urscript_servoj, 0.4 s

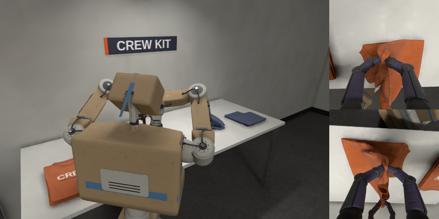R joints 125 -2 -99 103 -67 21 65, 333 3 989, 13 13 -98, -71 70 0, 0, tips 0 -5 146, 0 12 145. L joints 127 -2 -125 76 -70 33 -61, 472 140 989, 14 14 -98, 71 -70 0, 1, tips 0 5 146, 0 -12 145. Torso joints 454. Base. Camera -691 -273 1633, 91 19 -37, 20 -98 1
servoj([2.1902, -0.0434, -1.7272, 1.8017, -1.1614, 0.3608, 1.1309]) # right
rq_move(254) # right
set_thumb([0.000, -0.005, 0.146]) # right
set_index([0.000, 0.012, 0.145]) # right
servoj([2.2183, -0.0432, -2.1801, 1.3281, -1.2223, 0.5720, -1.0678]) # left
rq_move(253) # left
set_thumb([0.000, 0.005, 0.146]) # left
set_index([0.000, -0.012, 0.145]) # left
set_torso([0.454])
set_base([0.000, 0.000, 0.0000])

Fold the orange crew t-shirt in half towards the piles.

servoj([2.1106, -0.1586, -1.7603, 1.7572, -1.1487, 0.3059, 1.1787]) # right
rq_move(255) # right
set_thumb([0.000, 0.022, 0.128]) # right
set_index([0.000, -0.027, 0.121]) # right
servoj([2.1561, 0.0860, -2.1498, 1.5220, -1.1761, 0.4314, -0.9834]) # left
rq_move(255) # left
set_thumb([0.000, -0.022, 0.128]) # left
set_index([0.000, 0.026, 0.121]) # left
